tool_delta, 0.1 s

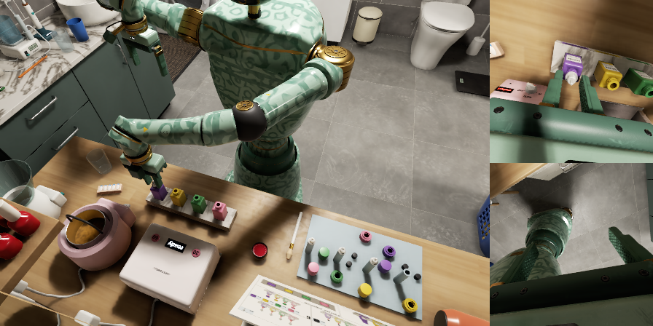R -326 521 809, 0 100 0, -84 0 54, 110. L -301 700 482, 0 100 0, 94 0 -35, 26. Base. Camera 805, -3 79 61, 100 4 0

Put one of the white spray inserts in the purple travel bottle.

R500500500 L500500500500500500502 B500500500
